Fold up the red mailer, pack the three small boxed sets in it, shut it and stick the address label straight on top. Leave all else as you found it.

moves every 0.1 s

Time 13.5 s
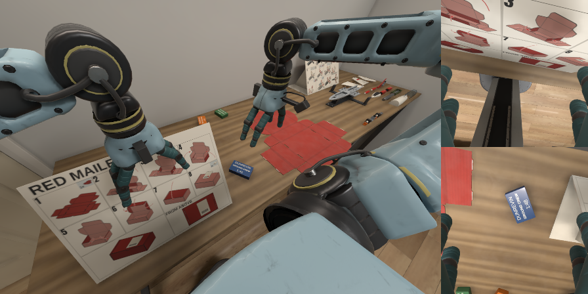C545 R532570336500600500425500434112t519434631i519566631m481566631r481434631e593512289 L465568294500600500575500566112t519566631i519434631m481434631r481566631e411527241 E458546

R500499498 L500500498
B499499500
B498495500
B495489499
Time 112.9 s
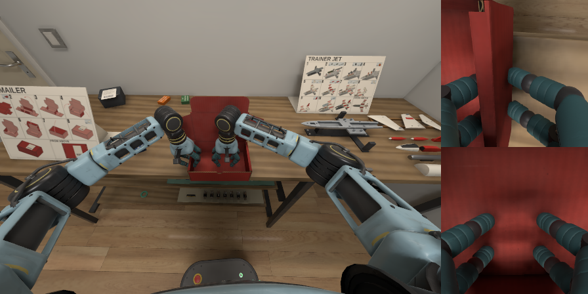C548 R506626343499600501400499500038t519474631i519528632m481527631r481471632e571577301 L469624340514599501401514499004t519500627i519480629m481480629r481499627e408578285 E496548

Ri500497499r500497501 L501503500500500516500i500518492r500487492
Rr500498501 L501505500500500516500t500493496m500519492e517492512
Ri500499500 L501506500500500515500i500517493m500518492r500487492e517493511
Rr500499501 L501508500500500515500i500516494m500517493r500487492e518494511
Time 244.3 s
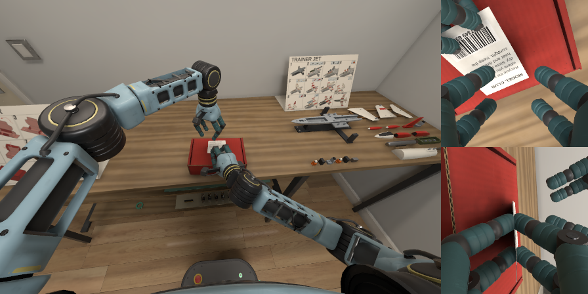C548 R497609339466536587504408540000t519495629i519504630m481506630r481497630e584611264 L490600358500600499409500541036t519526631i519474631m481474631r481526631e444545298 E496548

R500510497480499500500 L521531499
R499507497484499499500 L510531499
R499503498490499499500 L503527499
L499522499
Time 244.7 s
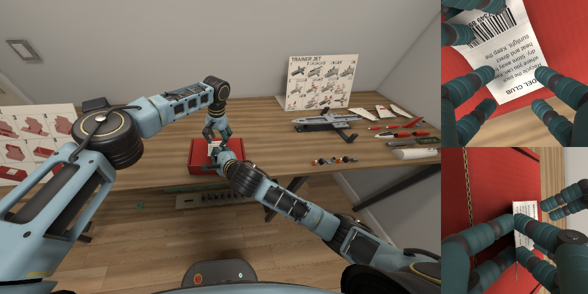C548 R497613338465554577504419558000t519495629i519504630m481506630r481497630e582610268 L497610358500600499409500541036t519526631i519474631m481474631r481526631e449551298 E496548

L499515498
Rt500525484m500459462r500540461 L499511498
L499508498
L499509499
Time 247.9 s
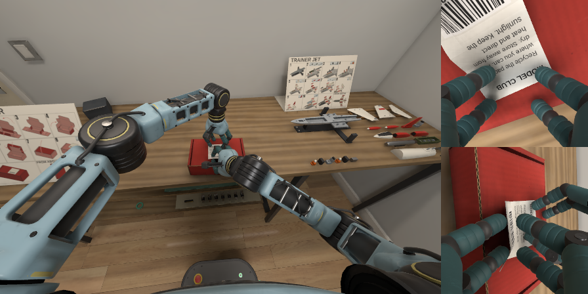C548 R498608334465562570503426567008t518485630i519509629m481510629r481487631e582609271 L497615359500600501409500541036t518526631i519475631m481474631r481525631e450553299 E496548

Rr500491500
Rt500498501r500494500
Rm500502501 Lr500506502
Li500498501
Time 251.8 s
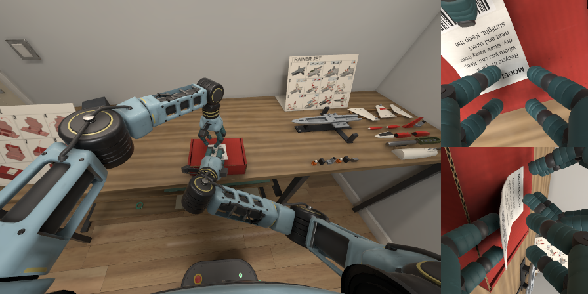C548 R498610335519546587500412547022t518481631i519518631m481519631r481481631e558610275 L491611358500600501404500528023t519519631i519480631m481481631r481519631e444550298 E496548

R499500500495497501500 L464497499499478500500t500499500i500502500m500501500r500499500
R500500502489495503500 L467501498499478500500
R501500504484493505500 L471503496500480500500
R502500504481492506500 L480505496500485500500i500496501
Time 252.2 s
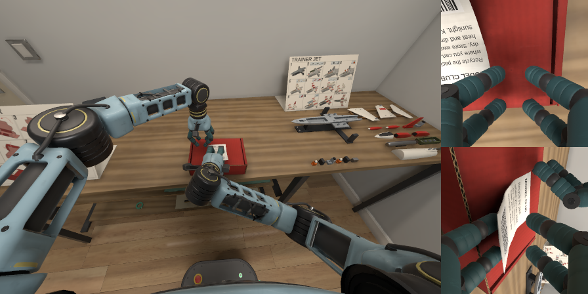C548 R498611335512558581500419558022t518481631i519519631m481519631r481481631e559610275 L480612358500600501400500504018t519518631i519483631m481483631r481517631e433549298 E496548

R502500504480491507500 L488506496500491500500
R502500504481492507500 L495507498
R502500504483493506500 L499508498
R501500502488496504500 L500508499
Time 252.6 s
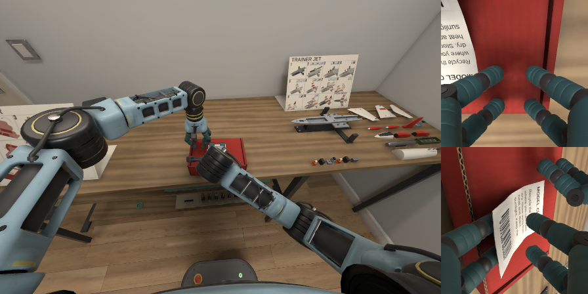C548 R498611337502573569499431573022t518481631i519519631m481519631r481481631e558610275 L478614357500600500400500499020t519518631i519482631m481482631r481518631e430549297 E496548

L500507499
L500507499
L500507499
hold
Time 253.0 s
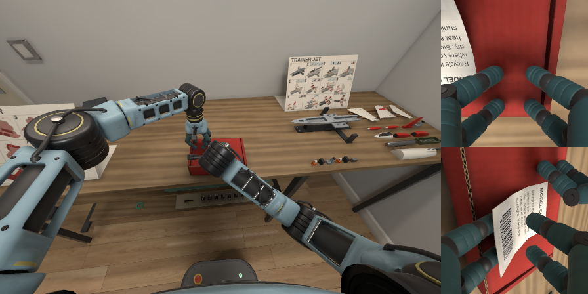C548 R498611337499577564499436577022t518481631i519519631m481519631r481481631e557610276 L478616358500600501400500499020t519518631i519482631m481482631r481518631e430550298 E496548

L500507499
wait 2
Lm500499501
hold
R501499499
Lt499501500r500501501
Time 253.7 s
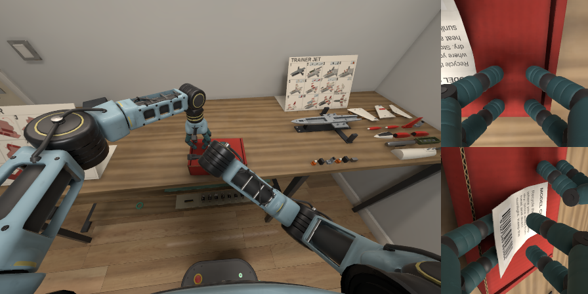C548 R498611337499576564499436576022t518481631i519519631m481519631r481481631e557610276 L478616358500600502400500499020t519518631i519482631m481482631r481518631e430551298 E496548

hold
R500500500
hold
hold
R500499498506499500500 Lt501500500r500501502
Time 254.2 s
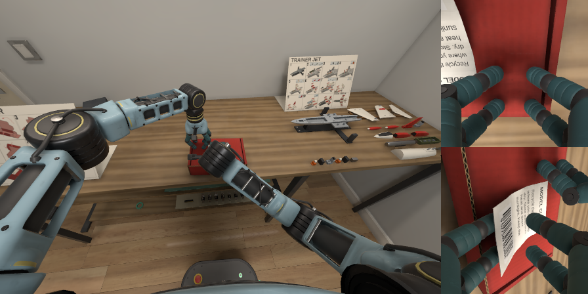C548 R498611337499576564499436576022t518481631i519519631m481519631r481481631e557610276 L478616358500600502400500499020t518519631i519482631m481482631r481518631e430550298 E496548

R501499496513499501500 Lm500498502
R501499494518498501500
R501498493520498501500
R501498493520498501500
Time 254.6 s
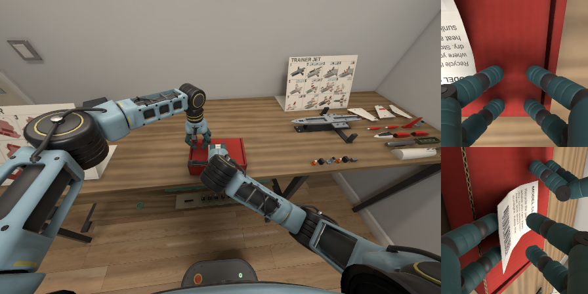C548 R498610336498564577499423564022t518481631i519519631m481519631r481481631e563612273 L478615358500600502400500499020t519519631i519482631m481482631r481518631e430550298 E496548

R501499493519498500500e522502493
R500499495513498500500
R500500497507499500500 Lr500502501
hold
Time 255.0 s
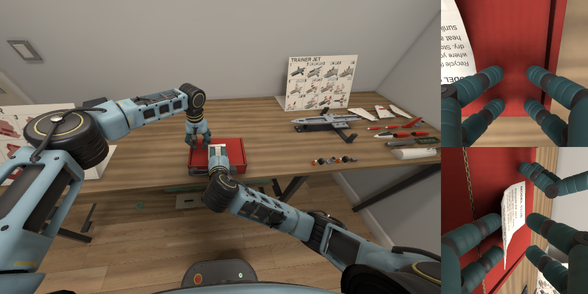C548 R498609334496550586498413550022t518481631i519519631m481519631r481481631e569612272 L478615358500600502400500499020t519519631i519482631m481482631r481518631e430550299 E496548

hold
R500500501 Lm500497501
hold
R500500500t500505500i500495500m500494500r500504500
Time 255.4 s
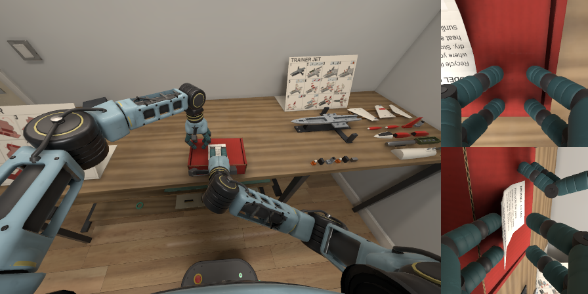C548 R498609334496550587498413550022t518481631i519519631m481519631r481481631e569612271 L478615358500600502400500499020t519519631i519482631m481482631r481518631e430550298 E496548

R500502499
R500503499t500506500i500495500r500504500
R500504498t500506500i500495500m500494500r500504500 Lm500497501
R500504498t500506500i500495500m500494500r500504500
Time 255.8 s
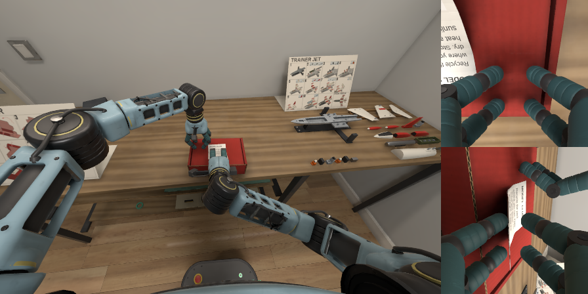C548 R498610334496550587498413550010t518487631i519513631m481513631r481485631e569612271 L478615358500600502400500499020t519519631i519482631m481482631r481518631e430550298 E496548

R500504498t500506500i500495500m500494500r500504500
R500504498t500506500i500495500m500494500r500504500
R500504498t500505500i500495500m500495500r500504500 Lm500497501r500503501
Ri500495500r500504501
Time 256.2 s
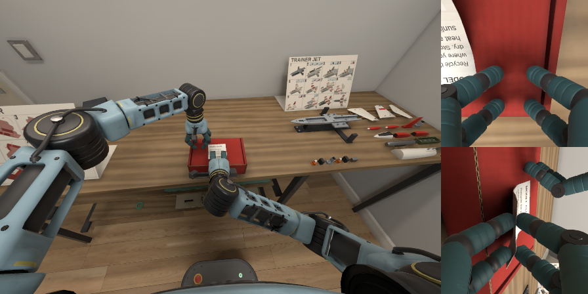C548 R498611333496550587498413550000t518494632i519509631m481507632r481489631e570613270 L478615358500600502400500499020t519519631i519482631m481482631r481518631e430550298 E496548

Ri500500499m500499499r500504500
Ri500500499m500499499r500505500
Rt500505498i500495498m500495498r500503499 Lr500503502
Rt500508496i500486494m500486494r500509495 Lm500496502
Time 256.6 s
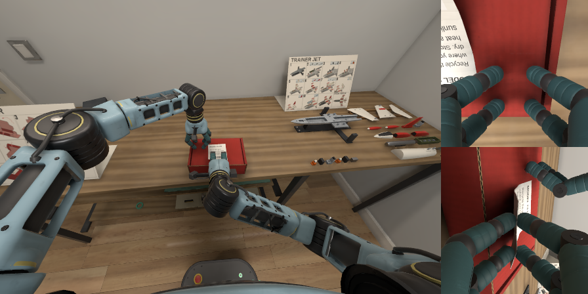C548 R498612333496550587498413550000t518495632i519509631m481507632r481492631e570613270 L478615358500600502400500499020t519519631i519482631m481482631r481518631e430550298 E496548

Rt500513493i500479490m500479489r500515491 Lt499499500
R500500501499500500500t500514493i500478489m500478488r500518490
R499496503496500500500
R499492506492500500500t500514493m500480489
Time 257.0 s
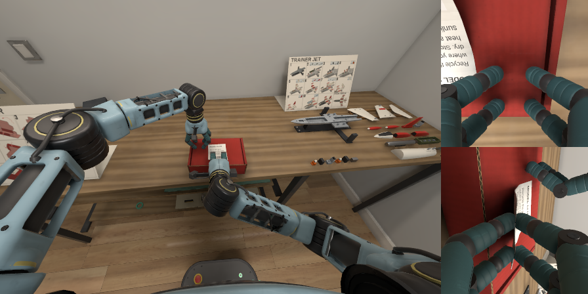C548 R498611333496551586498414551000t518495631i519506631m481505631r481493630e569613270 L478615358500600502400500499019t518518631i519482631m481482631r481518631e430550298 E496548

R499489509489500500500i500481490
R500489510488500499500
R500489512487500499500 Lt501500500
R500489513487500499500
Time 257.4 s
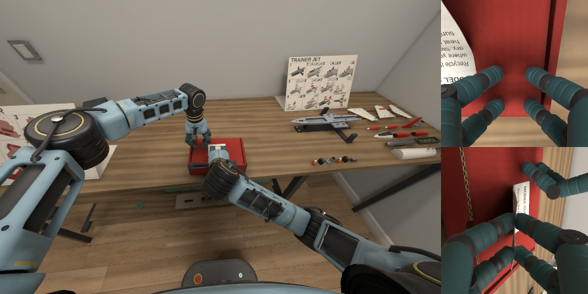C548 R498608336496562579497421561000t518495631i519506631m481505631r481494630e564611274 L478615358500600502400500499019t518518631i519482631m481482631r481518631e430551299 E496548

R500490514487500499500
R500491513488500499500 Lr500504502
R500494510491500500500
Lm500496502
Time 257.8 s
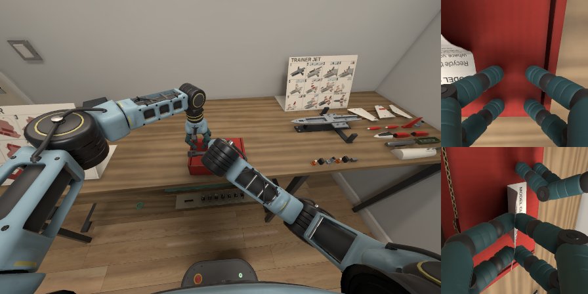C548 R498604339496572570496430572000t519495631i519506631m481505631r481494630e559609279 L478615358500600502400500499019t519518631i519482631m481482631r481518631e430550299 E496548

hold
hold
hold
R501497503499501500500 Lm500495501
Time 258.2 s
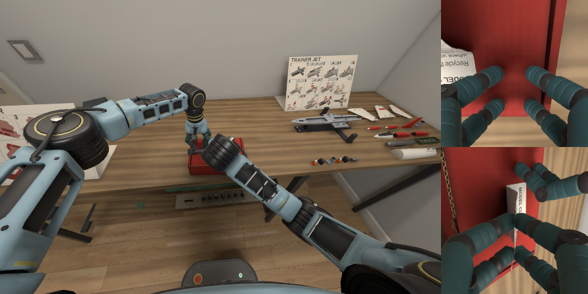C548 R498604340496573568496432573000t519495631i519506631m481505631r481494630e558608279 L478615358500600502400500499019t519518631i519482631m481482631r481518631e430550298 E496548

R501493505
R502489507498501500500
R502487507498500500500 Lr500505502
R502487507498500500500
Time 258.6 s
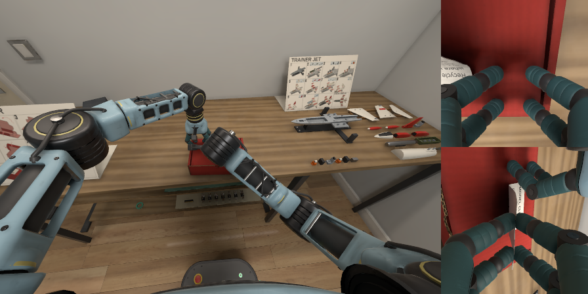C548 R499601341497574567497433574000t519495631i519506631m481504631r481493630e556607281 L478615358500600502400500499019t519518631i519482631m481482631r481517631e430550298 E496548

R501488507498500500500 Lr500506502
R501488508
R501487507498500500500
R501487505500500500500 Lm500496502
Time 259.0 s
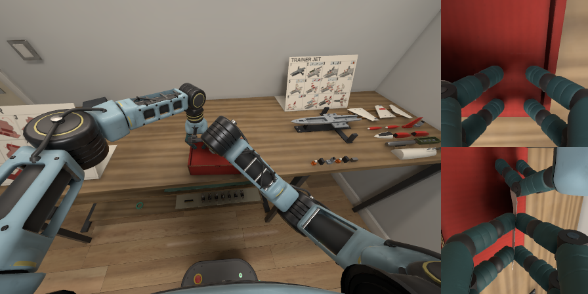C548 R499597344497576565497435576000t519495631i519506631m481504631r481493630e554604284 L478615358500600502400500498019t519518631i519482631m481482631r481517631e430550298 E496548

R502485503502500500500 Lr500506502
R502484499505500500500
R502483495507500500500
R502487495506500500500 Lm500495502r500506502
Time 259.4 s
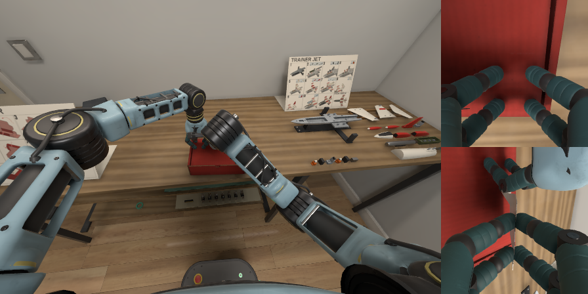C548 R499593344497574567497432574000t519495631i519506631m481504631r481493630e554603285 L478615358500600502400500499019t519518631i519482631m481482631r481518631e430550298 E496548

R501493497
hold
hold
hold
